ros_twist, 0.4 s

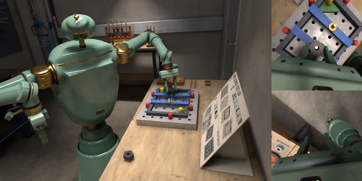R 365 -359 172, 1 0 -100, -100 1 -1, 50. L 346 413 107, 36 -18 -91, -44 -90 1, 47. Base. Camera 1194 -438 674, -75 51 -42, 60 79 -10

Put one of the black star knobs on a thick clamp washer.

right_twist: {linear: {x: 0.000, y: 0.000, z: 0.000}, angular: {x: 0.00, y: 0.00, z: 0.00}}
right_gripper: {position: 0.050}
left_twist: {linear: {x: 0.003, y: 0.006, z: 0.000}, angular: {x: 0.00, y: 0.01, z: -1.09}}
left_gripper: {position: 0.038}
cmd_vel: {linear: {x: 0.000, y: 0.000}, angular: {z: 0.000}}
